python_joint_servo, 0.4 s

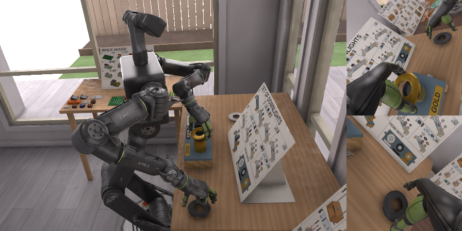R joints 77 140 -129 135 45 -15 18, 134 -435 870, -1 0 -100, 100 -6 -1, 96, tips 15 -10 124, 24 104 125, 7 104 126, -10 40 66, -22 39 60. L joints 72 -1 -91 128 40 -89 69, 228 -140 976, 1 1 -100, -57 82 0, 82, tips 15 3 125, 24 -94 126, 6 -95 125, -10 -43 56, -22 -42 51. Torso joints 462. Base. Camera -52 -1200 1752, 13 84 -52, 98 -21 -8
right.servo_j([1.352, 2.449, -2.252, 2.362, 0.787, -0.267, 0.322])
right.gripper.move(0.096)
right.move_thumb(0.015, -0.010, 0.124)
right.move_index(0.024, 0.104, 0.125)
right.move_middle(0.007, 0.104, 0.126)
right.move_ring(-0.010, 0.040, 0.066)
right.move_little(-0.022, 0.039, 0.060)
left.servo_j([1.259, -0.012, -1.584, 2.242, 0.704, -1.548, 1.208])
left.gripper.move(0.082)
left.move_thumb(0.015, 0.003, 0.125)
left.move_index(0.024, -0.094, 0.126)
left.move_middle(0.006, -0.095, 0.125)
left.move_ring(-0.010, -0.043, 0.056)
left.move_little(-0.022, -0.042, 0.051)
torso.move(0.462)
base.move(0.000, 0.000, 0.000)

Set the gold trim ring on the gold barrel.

right.servo_j([1.351, 2.449, -2.252, 2.362, 0.788, -0.266, 0.321])
left.servo_j([1.221, 0.038, -1.559, 2.228, 0.743, -1.476, 1.181])
left.gripper.move(0.068)
left.move_thumb(0.015, -0.008, 0.127)
left.move_index(0.023, -0.087, 0.126)
left.move_middle(0.006, -0.089, 0.125)
left.move_ring(-0.011, -0.042, 0.056)
